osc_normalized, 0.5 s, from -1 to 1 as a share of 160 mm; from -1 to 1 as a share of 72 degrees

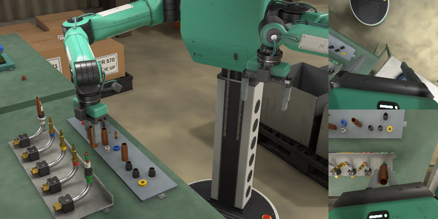R 700 -144 218, 0 1 -100, 25 97 1, 24. L 426 282 331, 0 0 -100, 0 100 0, 110. Base. Camera 1501 606 884, -75 -47 -47, -52 85 -1

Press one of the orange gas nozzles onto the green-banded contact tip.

[0.159, -0.047, -0.009, -0.003, -0.004, 0.067, 1.00, 0.002, 0.002, -0.001, 0.000, 0.000, 0.000, -1.00, 0.000, 0.000, 0.000]
